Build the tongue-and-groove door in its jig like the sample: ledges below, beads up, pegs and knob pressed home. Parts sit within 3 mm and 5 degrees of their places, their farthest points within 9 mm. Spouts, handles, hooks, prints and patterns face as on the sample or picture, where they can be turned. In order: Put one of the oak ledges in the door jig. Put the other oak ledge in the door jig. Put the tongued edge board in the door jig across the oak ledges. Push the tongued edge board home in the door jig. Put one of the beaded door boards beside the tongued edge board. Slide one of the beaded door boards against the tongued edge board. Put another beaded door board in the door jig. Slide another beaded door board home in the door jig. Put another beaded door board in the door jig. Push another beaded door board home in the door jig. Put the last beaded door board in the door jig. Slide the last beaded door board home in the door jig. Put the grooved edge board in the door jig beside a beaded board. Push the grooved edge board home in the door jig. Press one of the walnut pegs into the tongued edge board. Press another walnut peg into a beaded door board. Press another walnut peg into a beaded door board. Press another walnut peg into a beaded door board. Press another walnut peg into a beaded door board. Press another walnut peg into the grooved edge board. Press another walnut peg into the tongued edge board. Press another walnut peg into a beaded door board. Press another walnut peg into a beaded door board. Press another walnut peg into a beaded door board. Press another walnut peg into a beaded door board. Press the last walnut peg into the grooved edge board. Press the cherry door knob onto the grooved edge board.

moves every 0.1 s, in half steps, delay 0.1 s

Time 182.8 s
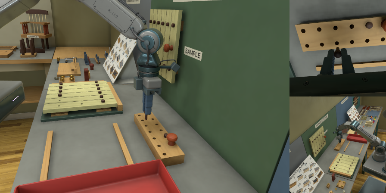C522 R502578411501600500531499405013e427475425

R400498543
R402500543
R402500543
R402498543e437458520
R402498543e437462518
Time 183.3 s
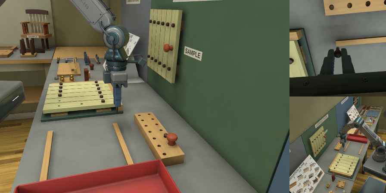C522 R476577423501600499531499405013e410460431

R402498543e437464514
R402498543
R402498543
R402500543
R404500542
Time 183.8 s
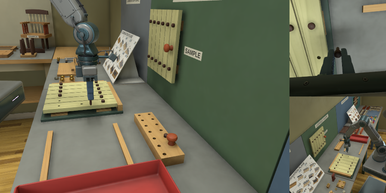C522 R450577434501600499531499405013e393450434

R404498542
R405498540
R409498539
R424498532
R445500524
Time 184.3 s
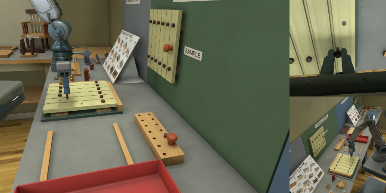C522 R424576445501600499531499405013e378444433

R467500516
hold
hold
hold
hold
